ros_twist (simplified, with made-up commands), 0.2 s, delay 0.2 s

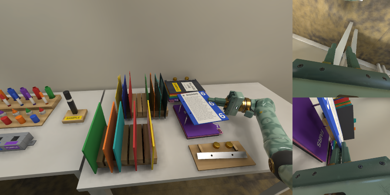R 576 -424 950, 49 87 -6, 1 6 100, 5. L 294 149 662, 19 -22 -96, 8 97 -21, 28. Base. Head -12 37. Camera 171 -19 1337, 78 -17 -61, -21 -98 0

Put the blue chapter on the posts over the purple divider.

right_twist: {linear: {x: 0.003, y: 0.011, z: -0.016}, angular: {x: 0.00, y: 0.00, z: 0.00}}
right_gripper: {position: 0.000}
left_twist: {linear: {x: 0.000, y: 0.000, z: 0.000}, angular: {x: 0.00, y: 0.00, z: 0.00}}
left_gripper: {position: 0.029}
cmd_vel: {linear: {x: 0.000, y: 0.000}, angular: {z: 0.00}}
head: {pan: 0.00, tilt: 0.00}
